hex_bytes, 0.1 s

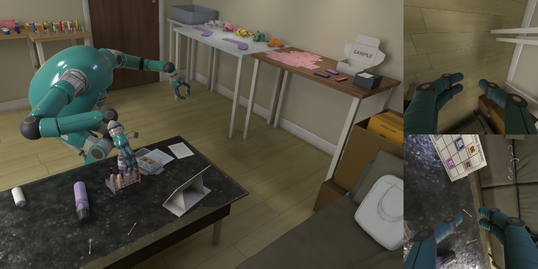R -249 806 1050, 45 77 -44, 35 -61 -71, 28, tips 0 -23 145, 12 22 147, -12 22 146. L -57 864 1964, 49 86 12, 74 -48 46, 27, tips 0 23 145, 12 -21 146, -12 -21 146. Base. Camera 1438, 3 51 86, 100 -6 0

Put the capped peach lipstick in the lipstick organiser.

done
